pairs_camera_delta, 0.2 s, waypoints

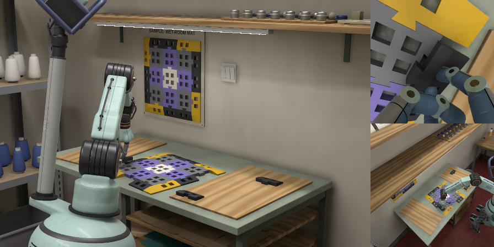R -284 151 2420, -11 92 37, -62 -35 70, 22, tips 0 28 103, 13 6 148, -14 6 148. Base. Camera 749, 0 -97 -23

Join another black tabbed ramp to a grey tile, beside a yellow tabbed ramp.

position x=+1 y=+0 z=+1 rotation rx=+0.5 ry=+0.0 rz=+0.2 grip=-15 thumb thumb_x=+0 thumb_y=+0 thumb_z=-1 index index_x=-13 index_y=-1 index_z=-5 middle middle_x=+14 middle_y=-2 middle_z=-6 | base forward=+0 left=+0 turn_left=+0.0
